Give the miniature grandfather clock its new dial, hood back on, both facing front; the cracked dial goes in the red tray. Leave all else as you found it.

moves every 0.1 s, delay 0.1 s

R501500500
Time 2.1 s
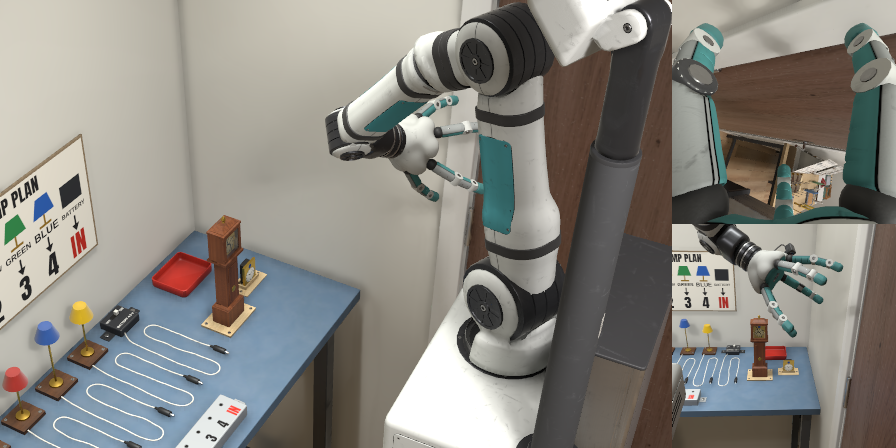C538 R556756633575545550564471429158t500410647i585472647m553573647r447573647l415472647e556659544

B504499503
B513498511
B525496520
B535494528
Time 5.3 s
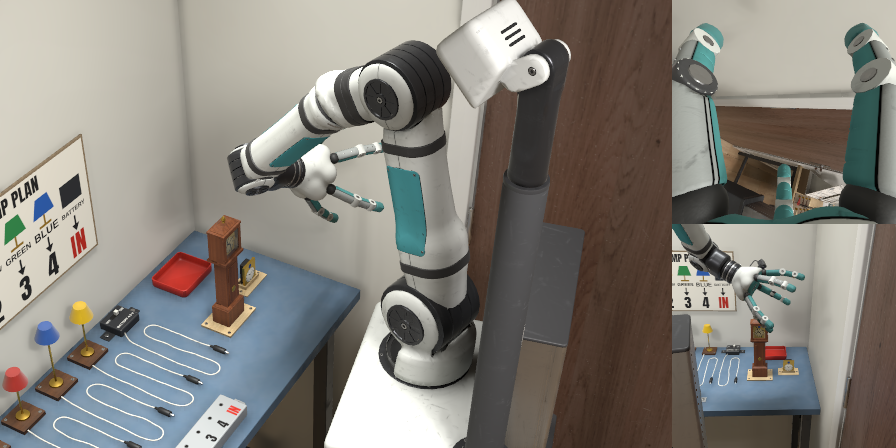C538 R511776643565545562576471442158t500410647i585472647m553573647r447573647l415472647e527679555

hold
hold
R501505497500505504500t500503500i497501500m498497500r502497500l503501500
R501510494499510510500t500507500i493502500m496494500r504494500l507502500
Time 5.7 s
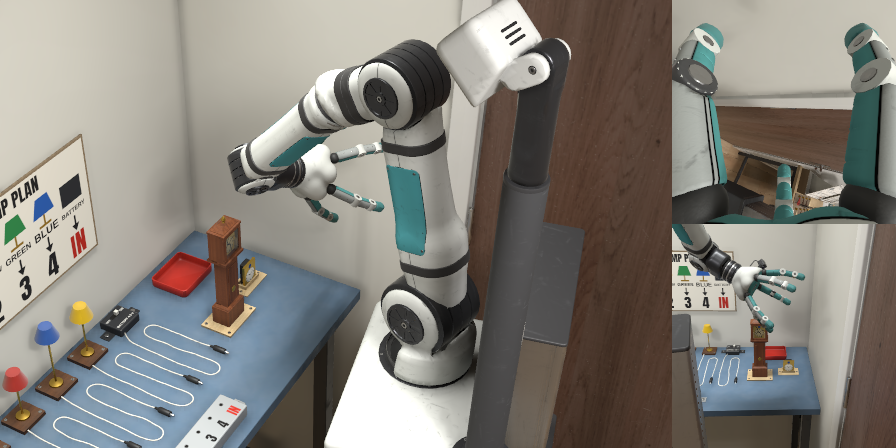C538 R511776643565545561575471441158t500410647i585472647m553573647r447573647l415472647e526679556

R500516492498516516500t500510500i491503500m494492500r506492500l509503500
R499519490498522521500t500511500i490503500m494492500r506492500l510503500
R495519492498527524500t500509500i490503500m494492500r506492500l510503500
R490515495498530526500t500506500i490503500m494492500r506492500l510503500
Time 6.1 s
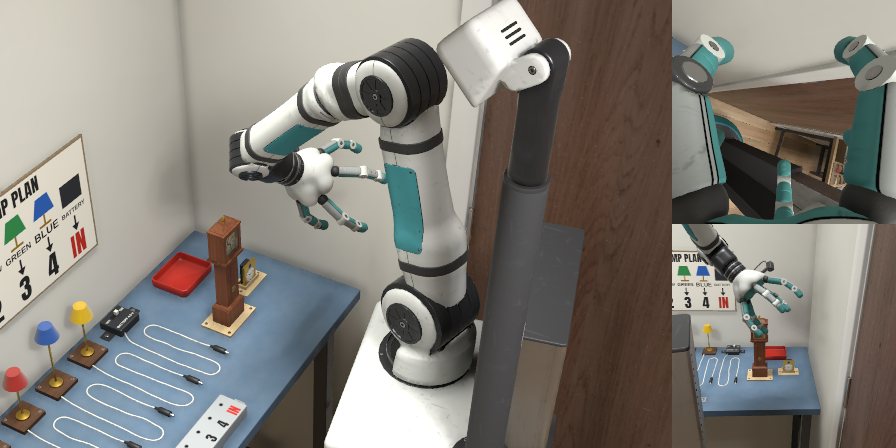C538 R510784639565563542561488422140t500422647i574476647m546563647r454563647l426476647e526679558

R484510500499532525500t500505500i490504500m494491500r506491500l510504500
R480504505500532524500t500505500i490504500m494491500r506491500l510504500
R478500510500533523500t500506500i490503500m494492500r506492500l510503500
R478499511500534522500t500507500i496501500m498497500r502497500l504501500
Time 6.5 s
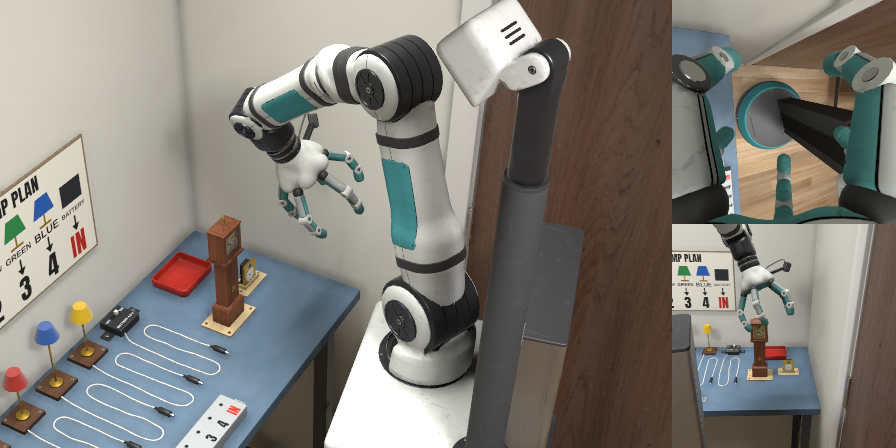C538 R502788639550586512519503402118t500429647i562480647m539553647r461553647l438480647e525680563

R479501510501534521500t500508500i496501500m497497500r503497500l504501500
R481502507501534520500t500499500i499500500m499499500r501499500l501500500
R483503506500535520500t500501500i492503500m495493500r505493500l508503500
R484504505500535519500t500499500i499500500m500499500r500499500l501500500
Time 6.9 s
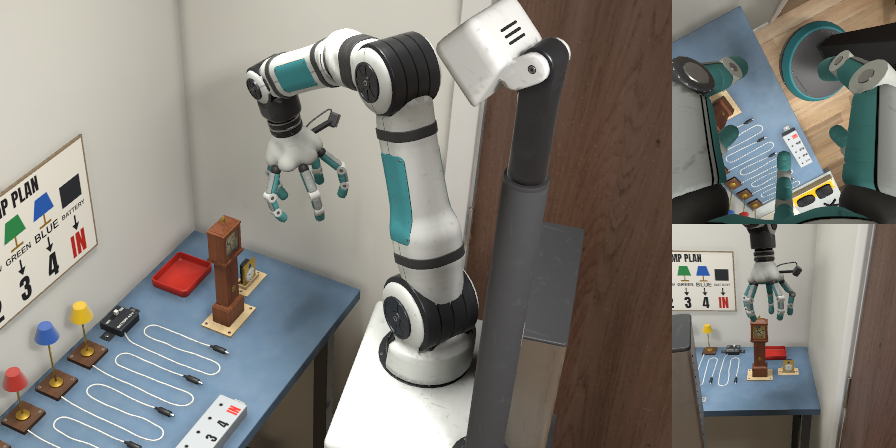C538 R492789642522597494466502406109t500435647i558481647m536550647r464550647l442481647e525682568

R484505505500536518500t500504500r500500499
R484505504499536517500i499500500m499499500r501499500l501500500
R485504505499536517500t500507499i493503499m495494499r505493499l508503499
R485504506498536517500t500502500i501500500m500501500r500501500l499500500
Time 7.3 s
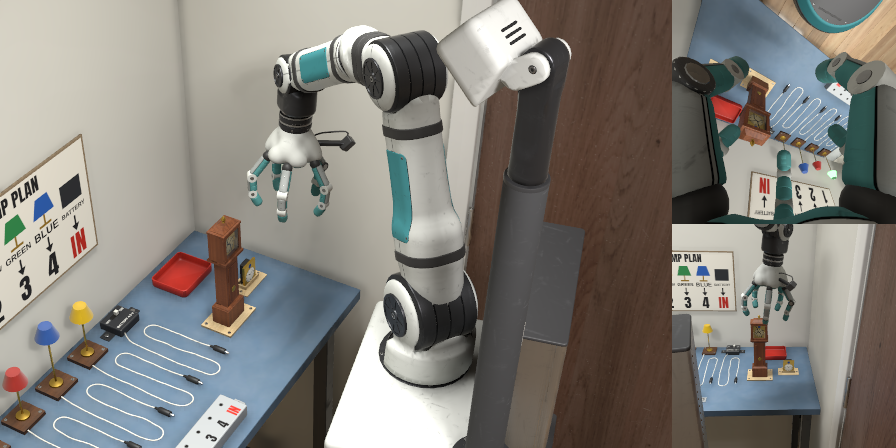C538 R483792645490599489423486438103t500438647i555482647m535547647r466547647l444482647e528682570

R485503506497537516500t500501500
R486503507497537516500m503504500
R487502507497536516500r498502500
R487502507496536515500
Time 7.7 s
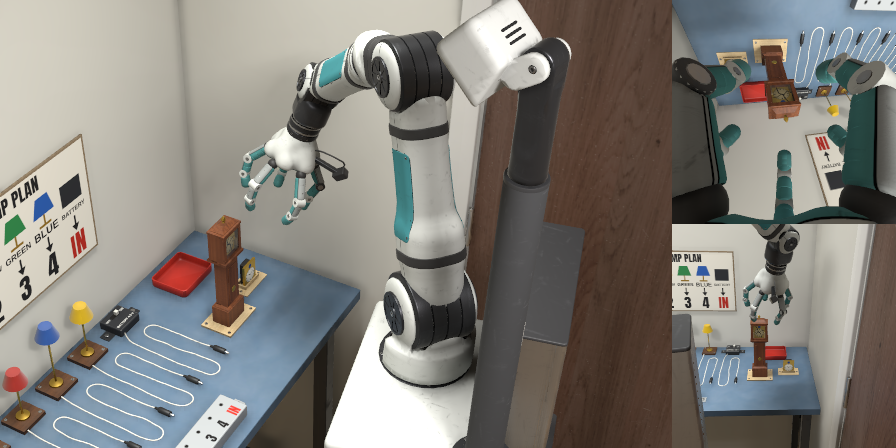C538 R476793648463593499408463489103t500440647i556482647m535548647r466548647l444482647e530681569

R489502507496533514500
R491502507496529513500
R494501505497520510500
R496501502499512506500
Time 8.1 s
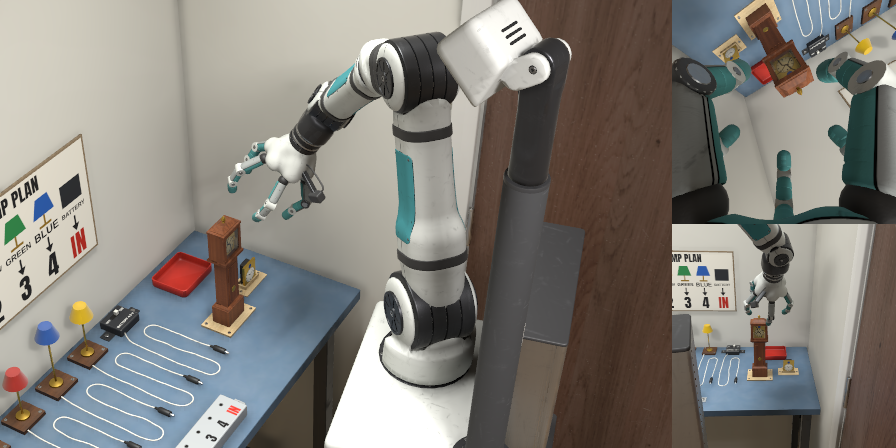C538 R471794652448584514423446533104t500440647i557482647m535548647r465548647l443482647e532680567

R498500501500507503500
hold
hold
R500500499500500500500
hold
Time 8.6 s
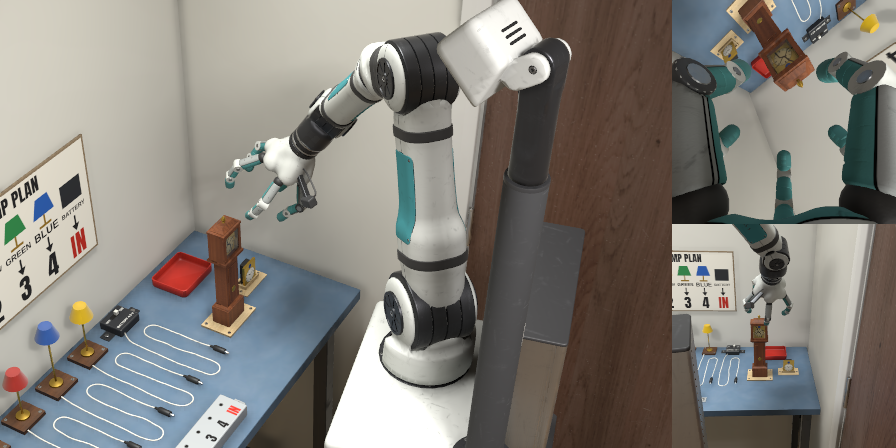C538 R470794653446582519428443540104t500440647i557482647m535548647r465548647l443482647e532680566

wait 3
R501499500
R501498500
hold
hold
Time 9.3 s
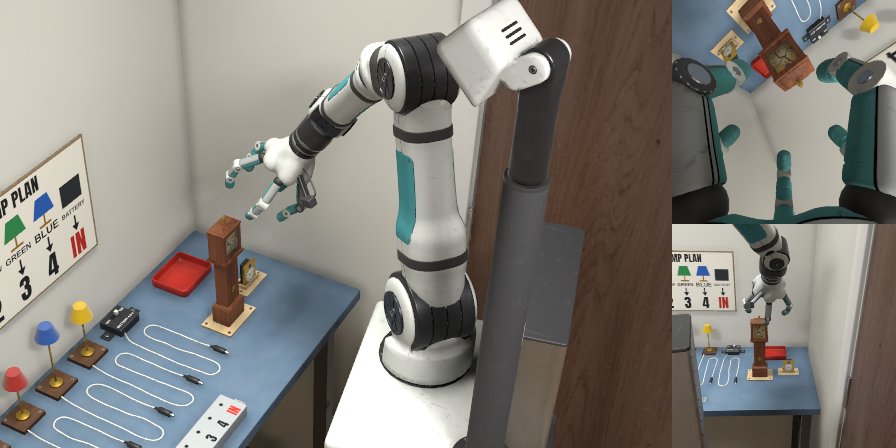C538 R470794653446582519428443540104t500440647i557482647m535548647r465548647l443482647e532680566

hold
R496503497t500503500i498501500m499498500r501498500l502501500
R490508496i496501500m497496500r503496500l504501500
R483514496t500501500i499500500m499499500r501499500l501500500
R479520497500501500500t500503500i497501500m498497500r502497500l503501500
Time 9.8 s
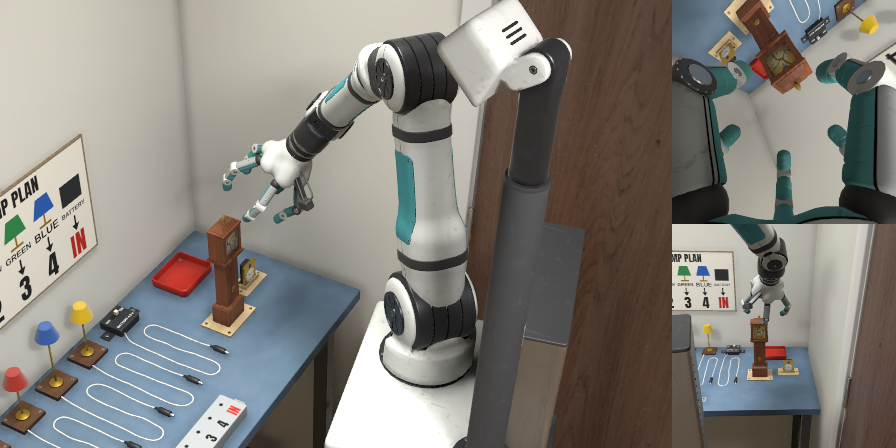C538 R468796652446582519428443540100t500442647i555482647m534547647r466547647l445482647e531680567

R479526501t500505500i495502500m497496500r503496500l505502500
R480530504
R483529505t500505500i495502500m497496500r503496500l505502500
R486525505t500506500i494502500m497495500r504495500l506502500
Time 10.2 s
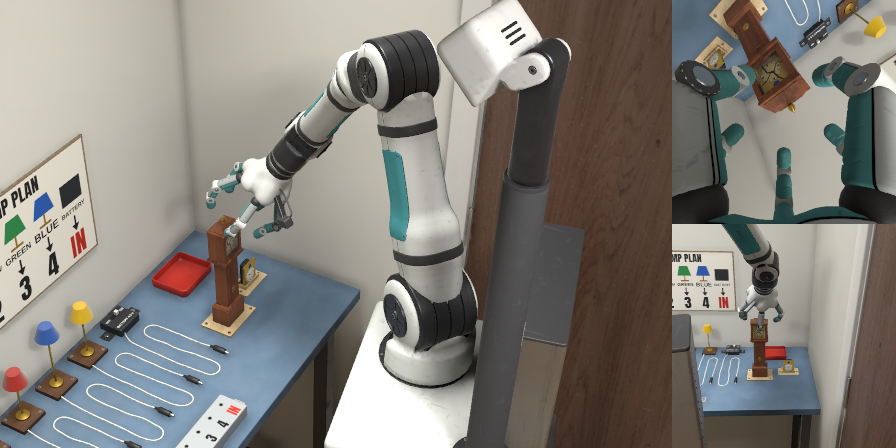C538 R458807652446582519428444541091t500446647i551484647m531543647r468543647l449484647e525684575

R490517504t500509500i492502500m495493500r505493500l508502500
R494510502t500510500i490503500m494492500r506492500l510503500
R498504500t500511500i489503500m493491500r507491500l511503500
Rt500511500i489504500m493490500r507490500l511504500
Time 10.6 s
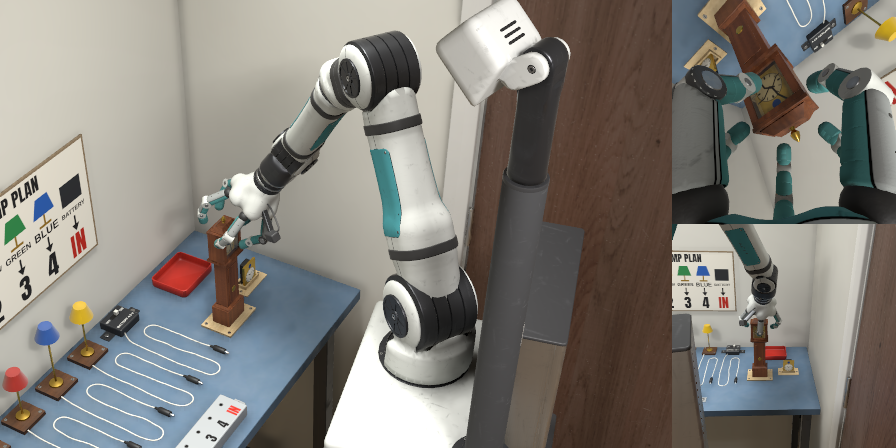C538 R453816654446582519428444541075t500455647i543486647m527537647r473537647l457486647e520689582

R501499499t500511500i489504500m493490500r507490500l511504500
Rt500511500i500500499m493490500r507490500l502501500
Rt500509500m493491500r507491500l500499499
Rt500502498i491502497m498498498r502498498l508502497
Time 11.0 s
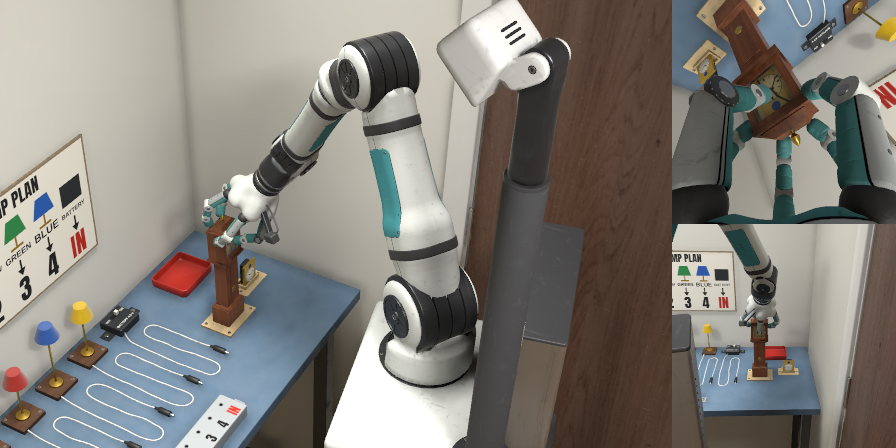C538 R453816654446582519428444541048t500468647i538489648m519526647r481526647l464489648e519689582

Rt500503497i484505496m497496496r503495496l514504495
Rt500507495i479507493m495492493r506490493l519506493
Ri480506493m495491495l519506493
Rt500504498m496493496
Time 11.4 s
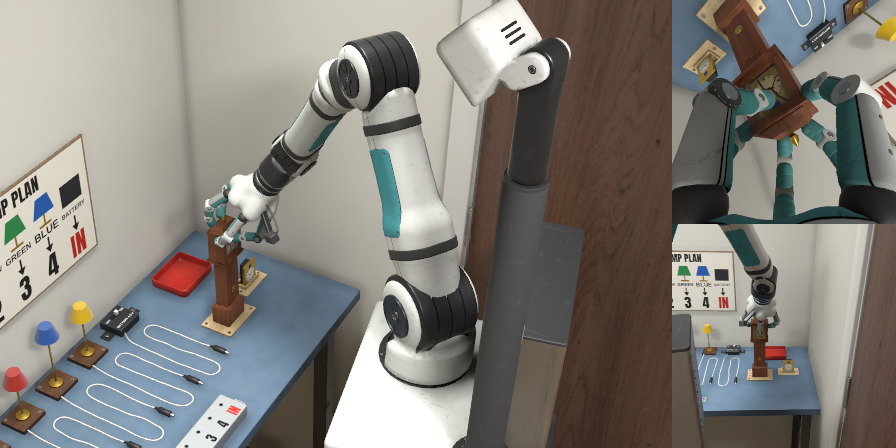C538 R453816654446582519428444541039t500473645i537489647m515522644r484524645l464489647e519689582

Rm497493497
hold
R501498500
R501492500
R500483500500500499500
R500474499500500498500
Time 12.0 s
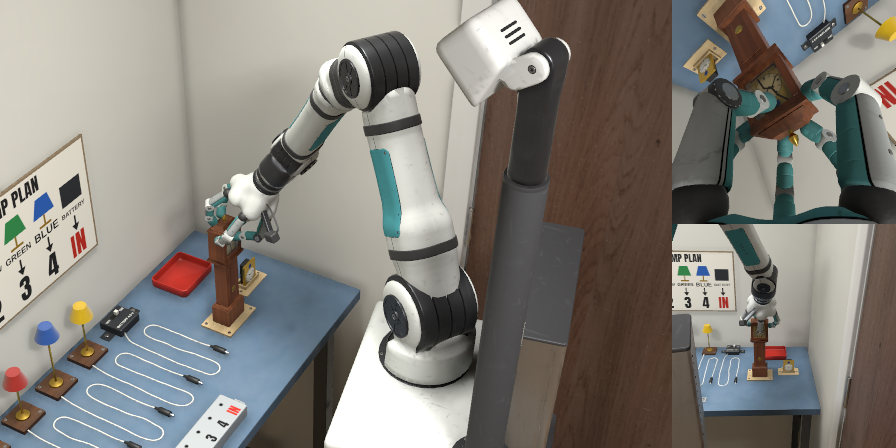C538 R453815654446582519428444541037t500474644i537489647m514522644r485524645l465489647e520688582

R501469498500500498500l519506493
R503467498500500498500
R507468496500500498500m498494498
R521476487
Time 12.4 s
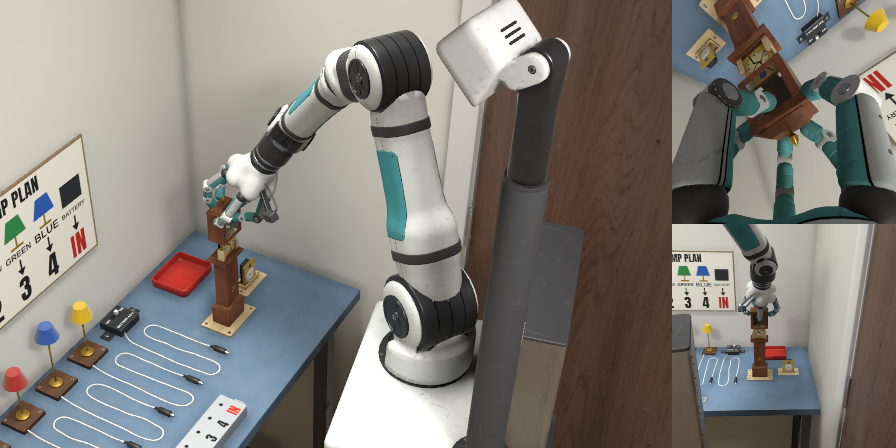C538 R453802654449584519427446541037t500474644i537489647m514522644r485524645l465489647e523684574

R535487479r504490495
R541501476
R539515477
R531530482t500502499
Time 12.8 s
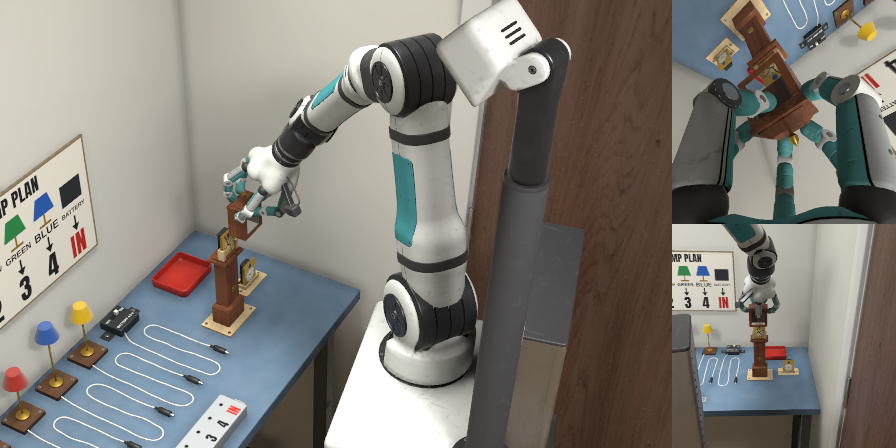C538 R466797646449584519426446541037t500474644i537489647m514522644r484524645l465489647e531679563

R522541488t500503499i480504492r501495498l519504493
R513547493m500495499r500495499
R507549496r499496499l520503493
R504550498
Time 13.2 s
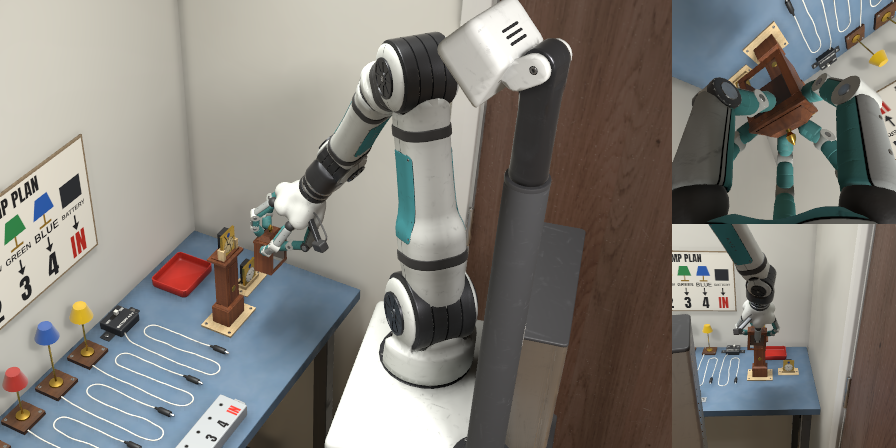C538 R476813640449584519426446541034t500473644i536490647m513520643r487520643l465491647e531681569

R502551498
R501550499i479503493r500495499
R500549500i479502492l520503492
R500544500m500495498
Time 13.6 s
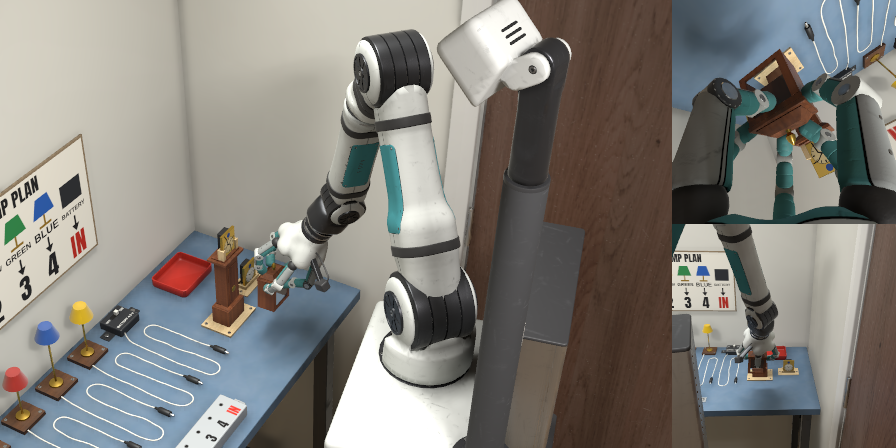C538 R477836640450584519426447541034t500474644i536490647m513521644r486520643l464490647e524691588

R501538499l521502492
R501526499501500500500r500496499
R501515499m501496499
R500506500
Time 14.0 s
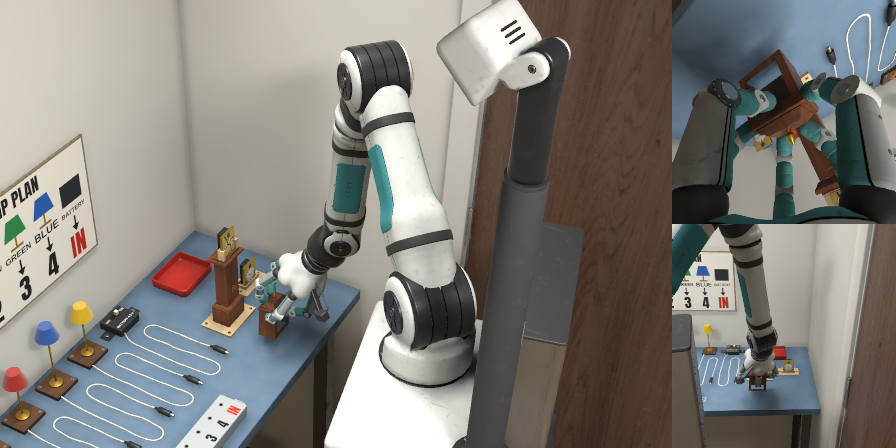C538 R477853640450584519426447541034t500473644i536489647m514520644r486520644l464489647e519702601

R500503499
hold
hold
hold
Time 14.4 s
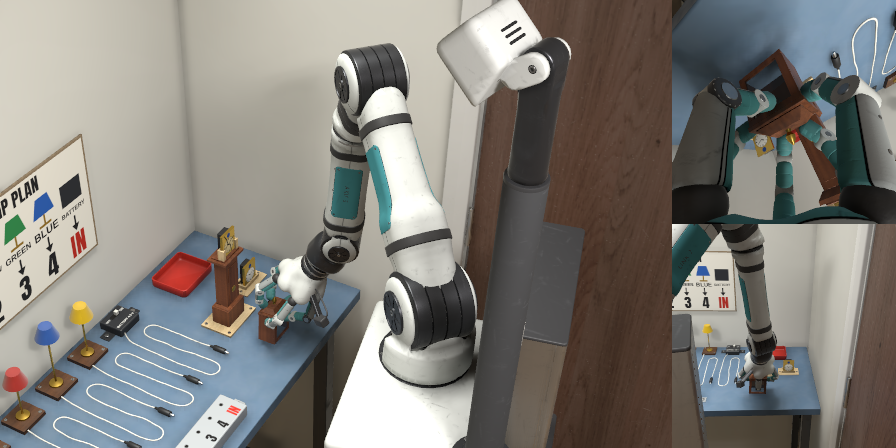C538 R477855640450584519426447541034t500473644i536489647m514520644r486520644l464489647e518704603

R500500499502501499500
R500501499503501499500
R499503498503501499500
R500504498503502498500m501497499r499497499l522502491
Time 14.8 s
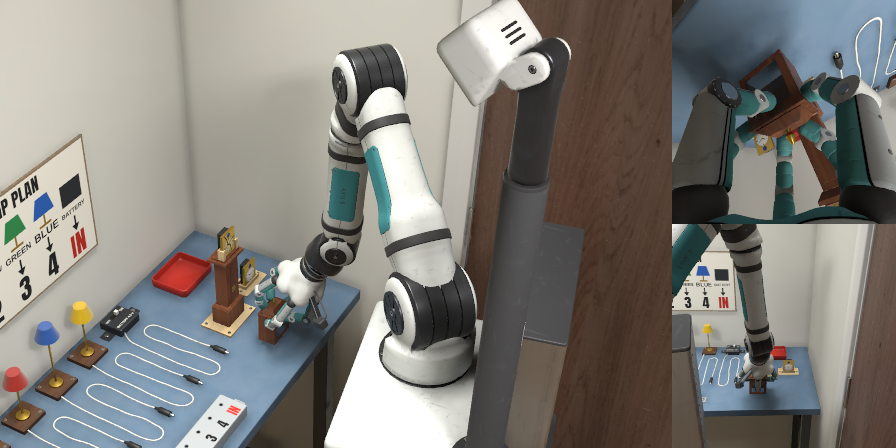C538 R477856640451584522426446540034t500473644i536489647m514520644r486520644l464489647e517704603

R500506499
R500507499t500504498i478502491l522501491
R501505499501500500500m501497500r499498500
hold
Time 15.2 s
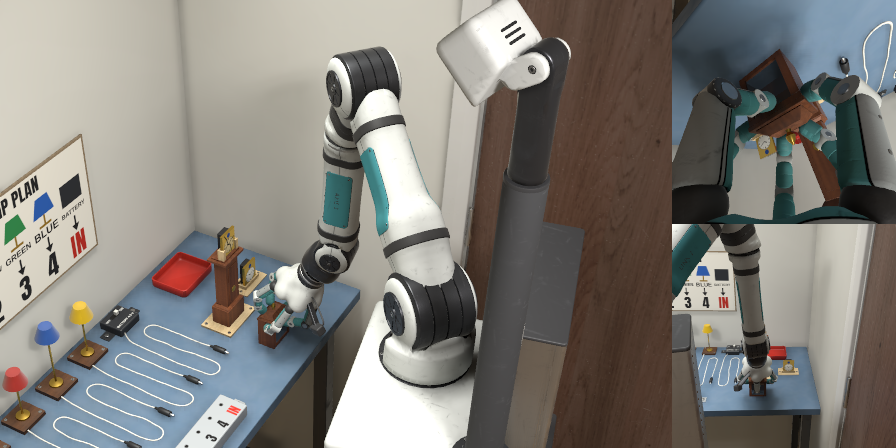C538 R476859640453585525425447540034t500474644i536489647m514520644r486520644l465489647e515706604

Rt500504499
hold
Rt500503499i483502494m501498500l516502494
Rt500501500i494500499m500499500r500499500l506500499
R501499500t500499500i501500500m501500500r500501500l500499500
Rm501500500l500499500
Rt500499500m501501500r499501500l499500500
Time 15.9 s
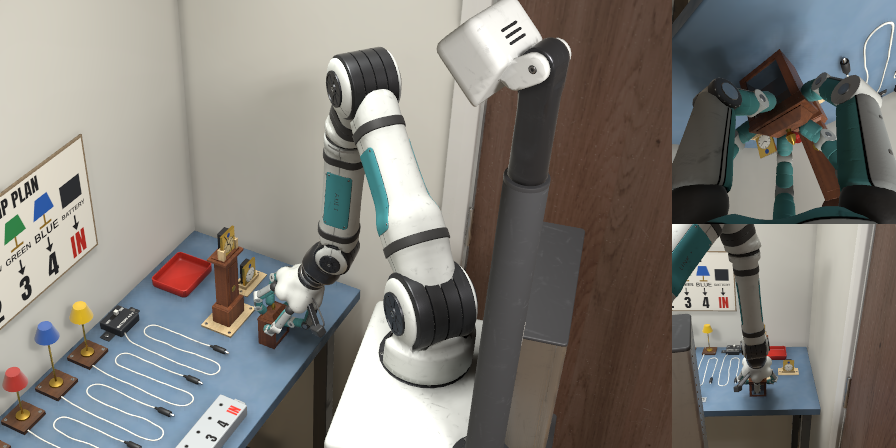C538 R477859640453584525425446539035t500473644i537489647m514521644r486521644l464489647e515706604

Rt500499500i500499500m501501500r498501500l499500500
Rt500497500i502499500m502503500r497502500l497499500
Rt500490501i506497499m507509501r493508501l494497499
R500499499t500486502i508496499m510512502r491512502l492497499
Rt500484502i509496499m511514502r490514502l491496499
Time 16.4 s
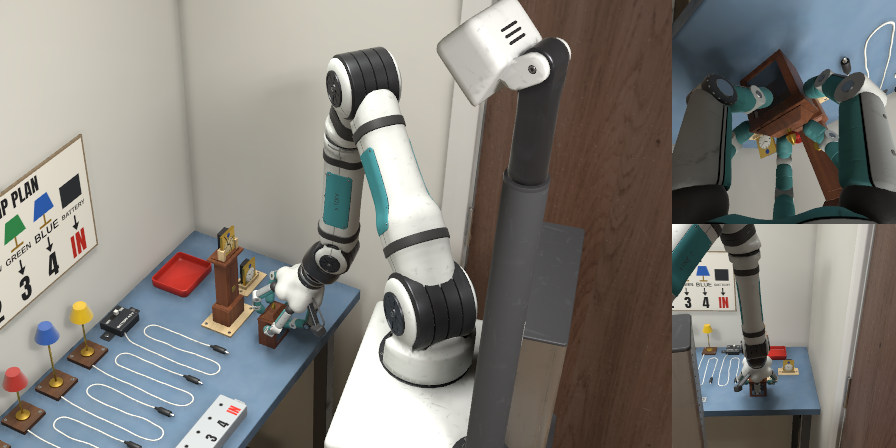C538 R477859640453584525425446540049t500466645i541488647m518526645r481526645l459487647e515706604

R501494499i506498500l494498500
R501486499i502499500m505506501r495506501l498499500
R501475499500500501500i499500500l501500500
R500465499t500499500i498500500
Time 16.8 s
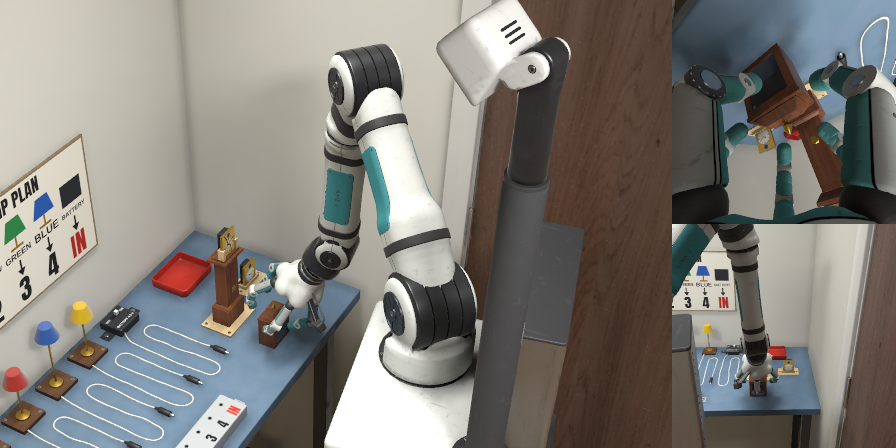C538 R477855640453584525425446540077t500453646i548485647m527538646r473538647l453485647e516704602

R500457500499499502500t500499500
R501453500499499502500
R501451500499499502500
R499450500499499503500
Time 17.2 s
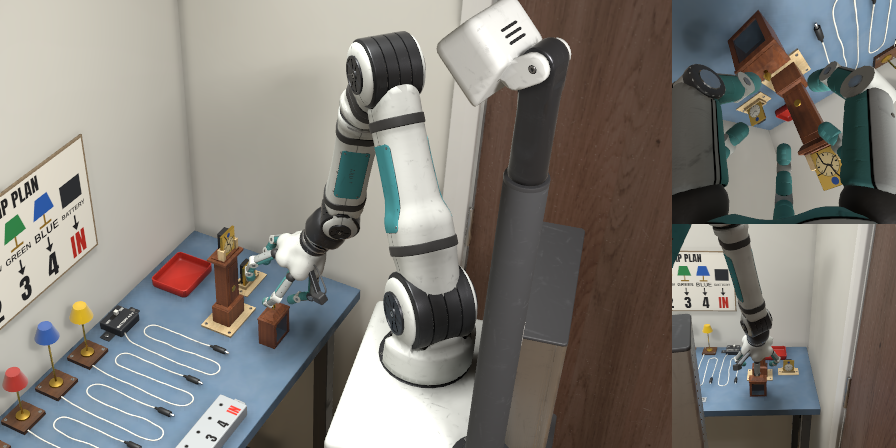C538 R477836640450583524427445540079t500452646i546485647m528538647r472538647l454485647e522692589

R497450502499499503500
R495452504498499502500m499499500r501499500
R489456509t500504500i496501500m497496500r503496500l504501500
R480461515498499501500t500505500i495502500l505501500
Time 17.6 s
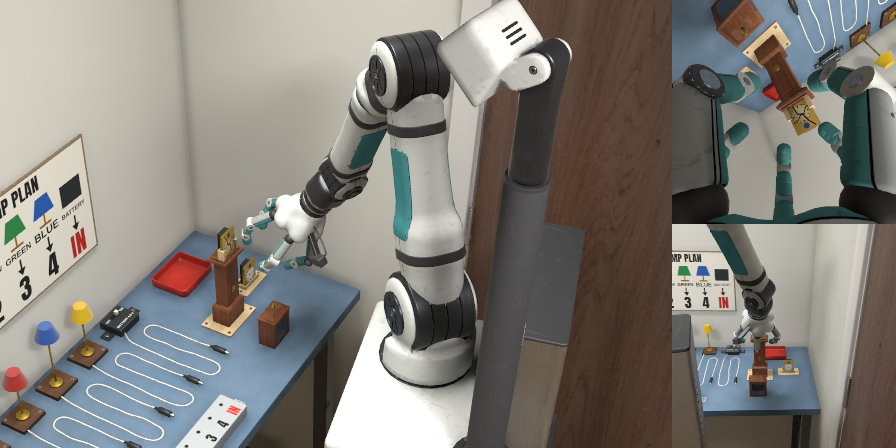C538 R475814641447582522428443540078t500452646i546485647m528538647r472538647l454485647e530682572

R474475519497499501500m497496500r503496500
R472491521497500499500t500505500i495502500m497496500r503496500l505502500
R477499517498500499500t500504500i495502500l505502500
R485500511t500501500i498501500l502501500
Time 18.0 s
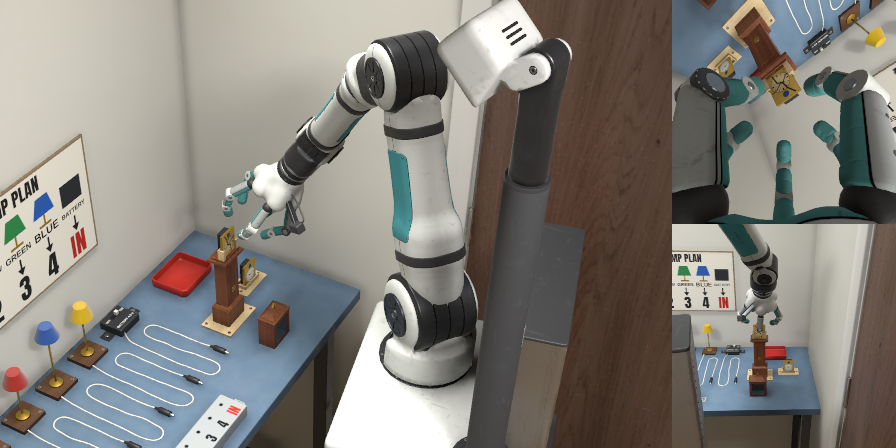C538 R464806649448583519427445541066t500459646i541487647m524533647r476533647l459487647e528682571

R493500506500500500500t500505499i493502498m495494498r505494498l507502498
R497500502t500501500i498500500m500499500r501500500l502501500
R499499500500500500500t500503499i496501499m498497499r503496499l504501499
Rt500499501i501500501m502502501r498502501l499500501
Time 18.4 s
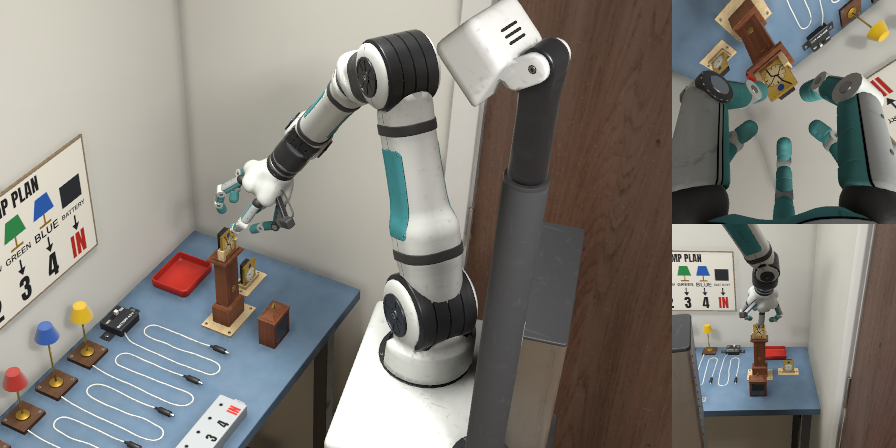C538 R460806652448583518427445541058t500462646i536488646m521529646r479530646l464488646e526684574

hold
hold
R497506501t500501500m499500500r500499500l500500501
R492513503t500502499i498500499m499498499r502498499l502500499
R487521504t500506498i493502498m495494498r505494498l507502498
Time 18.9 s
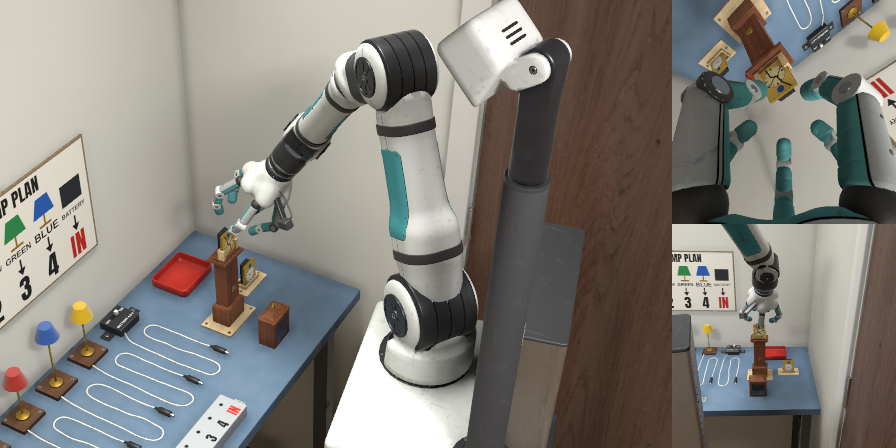C538 R459808652448583518427446541060t500462647i536488647m522531647r478530647l463488647e525684575

R485524505t500503500i497501500m499498500r502498500l503501500
R487521504t500505501i496502501m497496501r502496501l505502501
R491513503t500507501i494502501m497495501r503495501l506502501
R497506501t500510500i491503500m494492500r505492500l509503500
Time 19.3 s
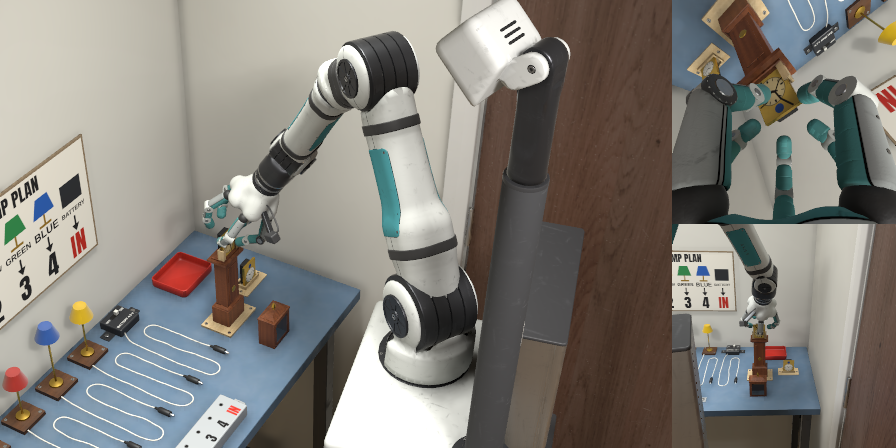C538 R453817654448584518427446541050t500467647i532490646m520527647r481527647l468490647e519689583

Rt500511500i489503500m493491500r507491500l511503500
Rt500511500i501499500m493491500r507491500l503501500
Rt500500499i494501497m499498498r502498498l505501497
Rt500501497i489503494m498497496r503497496l510502494
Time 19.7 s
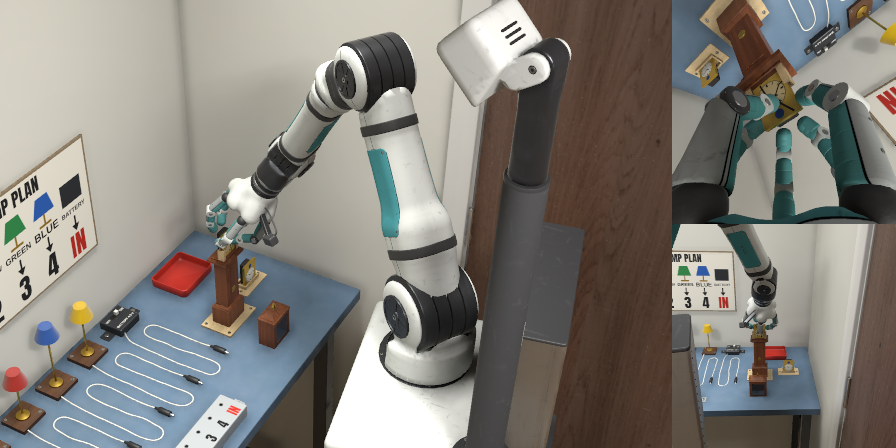C538 R453818654448583518427446541026t500480647i530491648m512517647r488517647l473492648e518690584

Rt500503495i483505492m496494493r504494493l515504492
Rt500506496i482504492m495493494r505493494l516504492
Ri483503493m496495497r504495497
Rr502497499
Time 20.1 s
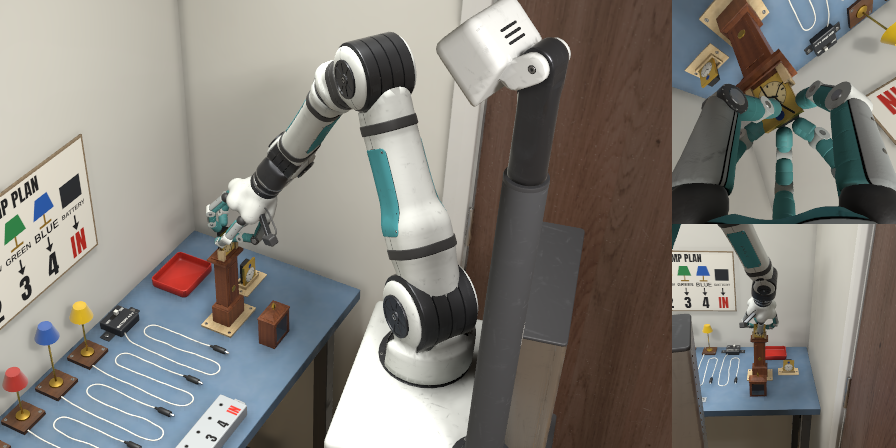C538 R452818655448583518427445541017t500483642i528493646m510514641r491513641l474493646e518690584

hold
hold
R501491499
R500483499
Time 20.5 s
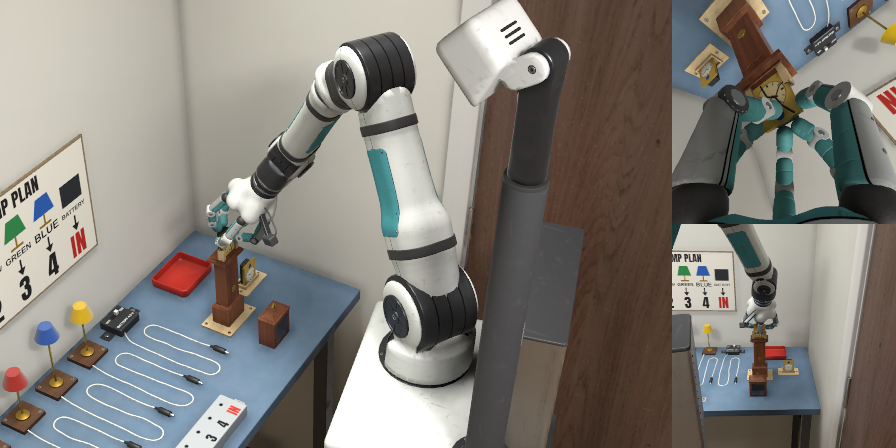C538 R452818655448583518427446541016t500483642i528493646m509513642r491513642l474493646e518690584

R498476502500498501500
R494474507500496502500m499497498
R485479520501494503500
R475487531501492503500
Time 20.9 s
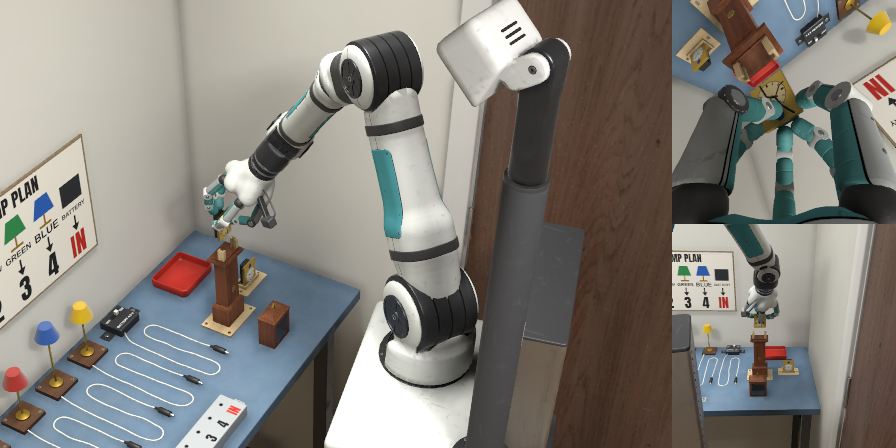C538 R450808657446582516427444538016t500483642i528493646m509513642r492513642l474493646e520688581

R470495537500491502500
R469502538500491501500
R470511536500491500500
R473519533501490500500
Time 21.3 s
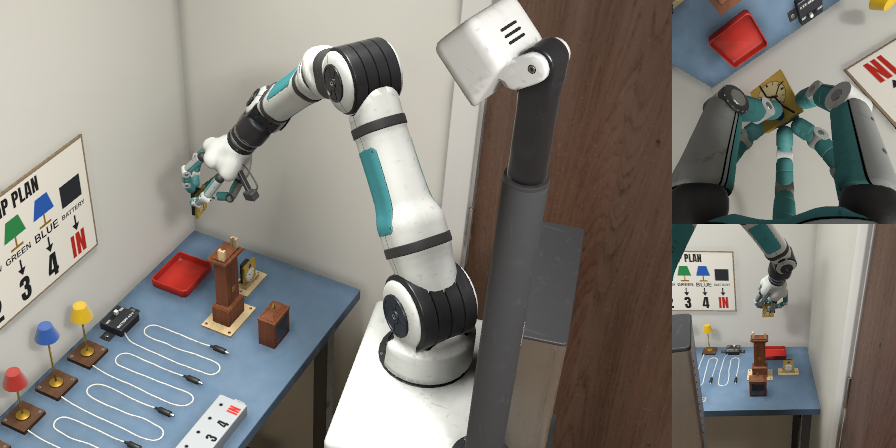C538 R437808673442581509423443528016t500483642i528493646m509513642r492513642l474493646e514696592

R478530527501489500500
R483539520501489499500
R489544513500490499500
R495547507500491499500
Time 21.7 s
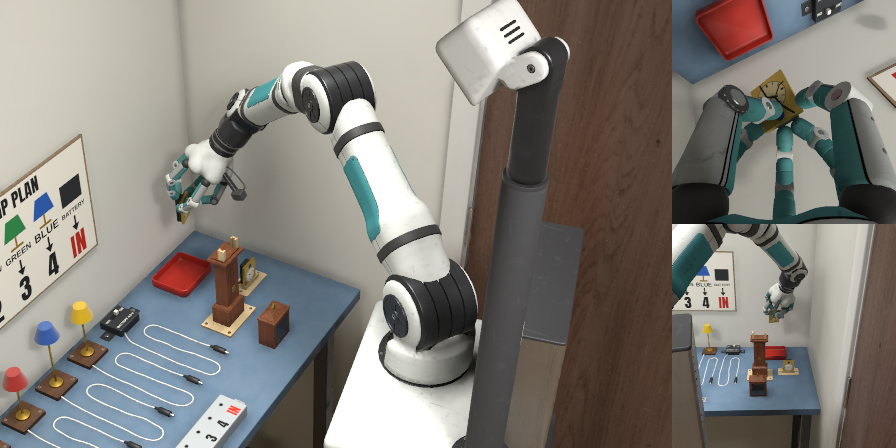C538 R427822684443582499418444514016t500483642i528493646m509513642r492513642l474493646e506715607

R499548502501492499500r501497498
R500547499501492499500
R500543499501493499500
R501538499501495499500
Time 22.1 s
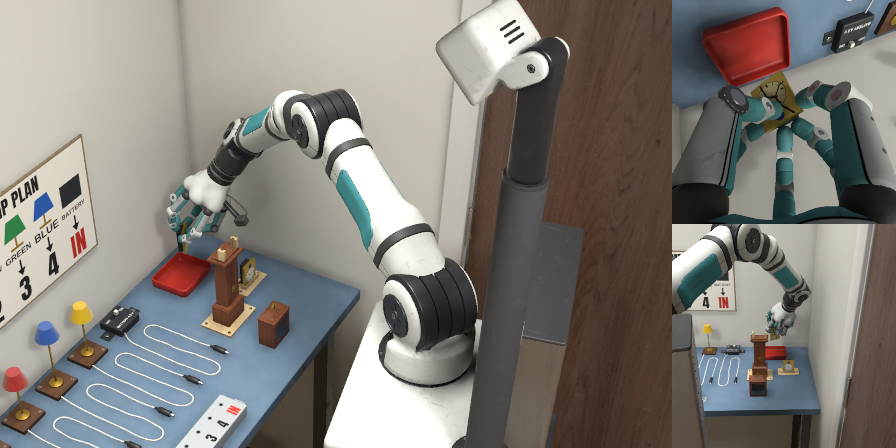C538 R426844685446584492416446504016t500483642i528493646m509513642r492513641l474493646e501732615

R501526499501497500500
R501514499500498500500
R501506499
R501502499t500500501
